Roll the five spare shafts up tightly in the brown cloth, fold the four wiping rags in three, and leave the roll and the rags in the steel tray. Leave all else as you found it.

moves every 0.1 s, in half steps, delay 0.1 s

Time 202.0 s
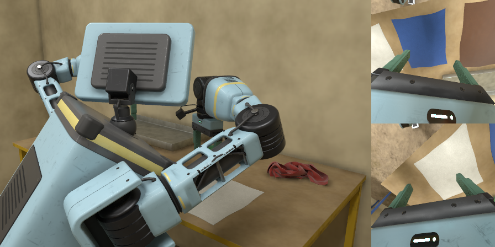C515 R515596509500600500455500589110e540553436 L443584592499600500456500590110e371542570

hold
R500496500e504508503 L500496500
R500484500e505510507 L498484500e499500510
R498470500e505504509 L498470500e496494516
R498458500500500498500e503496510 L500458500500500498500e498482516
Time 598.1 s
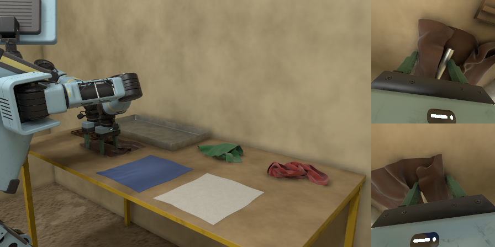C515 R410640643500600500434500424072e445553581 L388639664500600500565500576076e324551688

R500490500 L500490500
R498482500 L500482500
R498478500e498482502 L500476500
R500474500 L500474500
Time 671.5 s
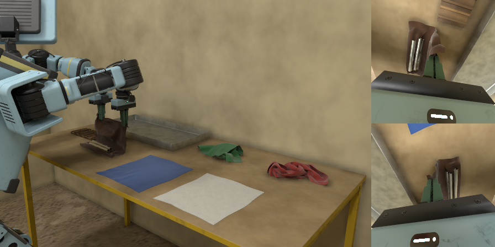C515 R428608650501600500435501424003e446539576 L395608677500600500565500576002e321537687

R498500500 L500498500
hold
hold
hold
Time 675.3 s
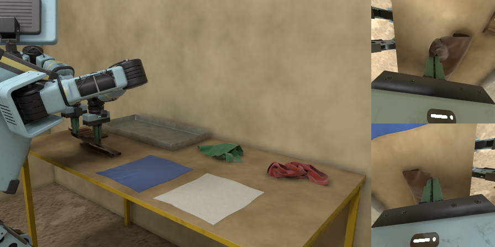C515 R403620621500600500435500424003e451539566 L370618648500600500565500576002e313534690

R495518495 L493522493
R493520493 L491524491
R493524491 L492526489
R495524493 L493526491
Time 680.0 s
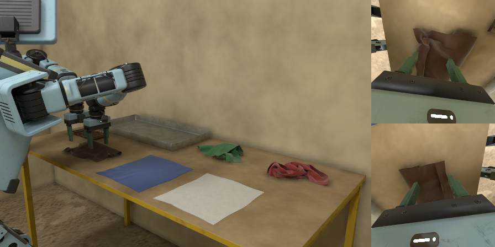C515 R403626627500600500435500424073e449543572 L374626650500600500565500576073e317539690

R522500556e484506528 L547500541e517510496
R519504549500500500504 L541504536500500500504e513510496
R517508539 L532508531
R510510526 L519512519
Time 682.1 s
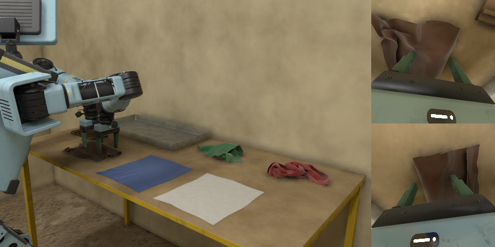C515 R409637643500600500434500424084e445551581 L387637662500600500565500576087e323549688

R500514500 L500512500
R500510500e497502504 L500512500
R500508500e498496502 L500510500
R500504500
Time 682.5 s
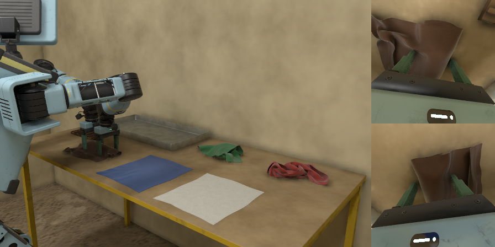C515 R409640643500600500434500425084e445553581 L387639662500600500565500576087e323550688

hold
hold
hold
R500500500500500500497 L500500500500500500497
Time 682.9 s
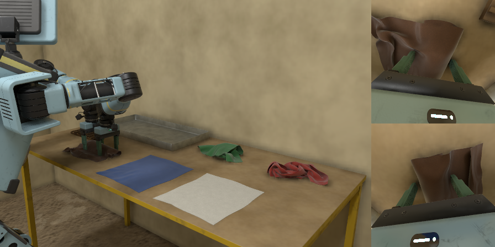C515 R409640643500600500434500425084e445552582 L387640662500600500565500576087e323551688

hold
R502502500500500500497 L500500500500500500497
R502502502 L502500502
R502500502500500500497 L502500502500500500496
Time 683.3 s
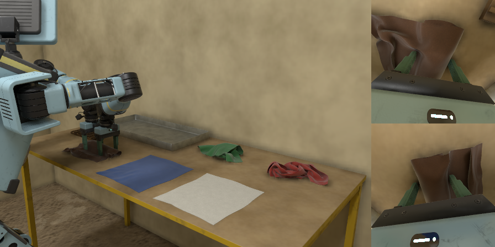C515 R409640643500600500434500424078e445552582 L387640662500600500565500576081e323551688

R502500502 L502500502
R504500503500500498496 L502500502500500500496
hold
R502500502500500500497 L502502502500500500496
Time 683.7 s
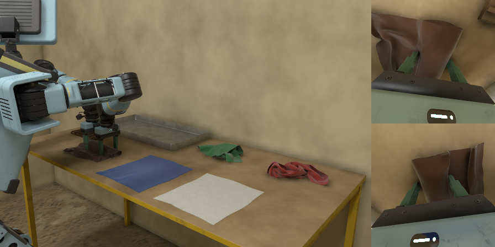C515 R409640643500600500435500424071e444553582 L387640662500600500565500576073e323551688

R502500502
R503502505500500500497 L502500502500500500495
L502500502
R502500502
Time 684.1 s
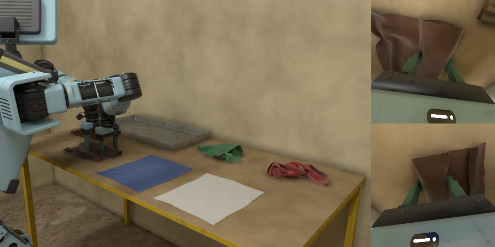C515 R410640644500600500434500424065e444553582 L387640663500600500565500576064e323551688

hold
R502500500500500500497 L502502500500500498497
hold
hold
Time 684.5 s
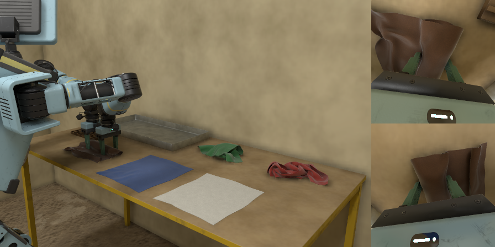C515 R410640644500600500435500424063e444553582 L388640663500600500565500576062e323551688

R500500502500500500497 L500502502500500500497
hold
R500502502
R502502502500500500497 L502502502502500500497
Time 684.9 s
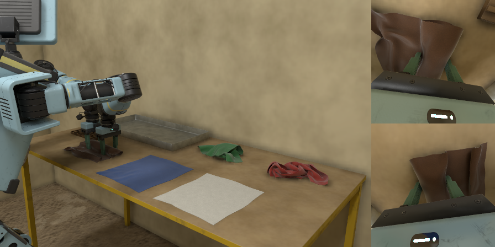C515 R410640644500600500434500424060e444553582 L388640663500600499565500576059e323551688

hold
hold
R502502500500500500495 L500502500500500500495
hold
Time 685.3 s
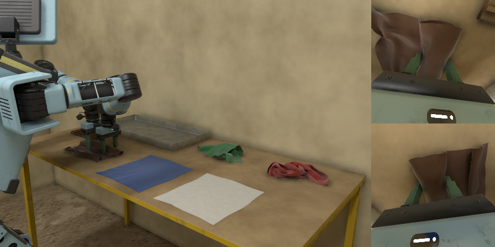C515 R410641644500600500435500424053e444553582 L388640663500600500565500576053e324551688

R502502502500500500497 L502502500500500500497
hold
hold
L500502500500500498496
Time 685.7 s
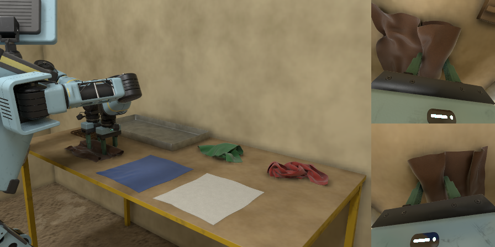C515 R410641644500600500435500424051e444553582 L388640663500600500565500576051e324551688

R500500500500500500495 L500502500500500498505
L502502502500500500505
hold
hold
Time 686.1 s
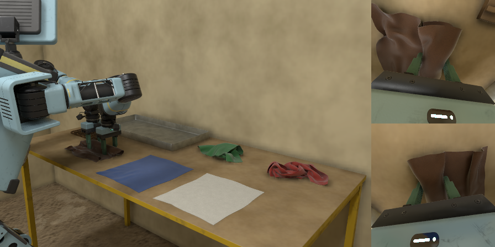C515 R410641644500600499435499424050e444553582 L388640663500600500565500576050e323551688

R500500500502500500495 L500502500
hold
hold
hold
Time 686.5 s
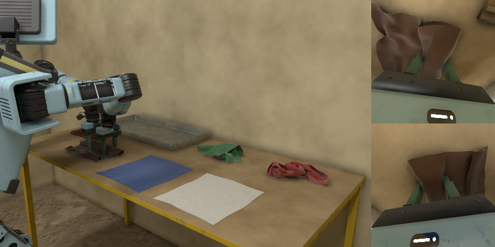C515 R410641644500600500435500424050e444553582 L388640663500600500565500576050e324551688

hold
hold
hold
hold
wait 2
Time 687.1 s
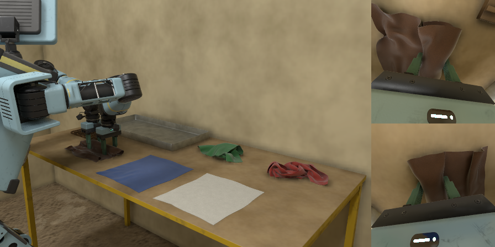C515 R410641644500600500435500424050e444553582 L388640663500600500565500576050e324551688

hold
hold
hold
hold
hold
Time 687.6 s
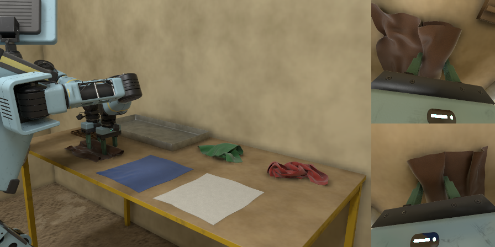C515 R410641644500600500435500424050e444553582 L388640663500600500565500576050e324551688

hold
hold
hold
hold
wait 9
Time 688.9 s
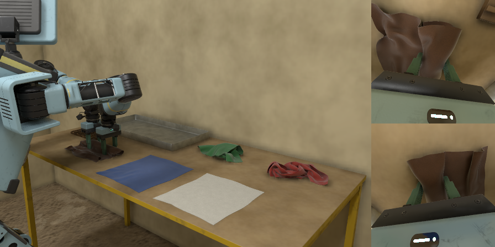C515 R410641644500600500435500424050e444553582 L388640663500600500565500576050e324551688

hold
hold
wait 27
R502498500 L500500500
L500498500
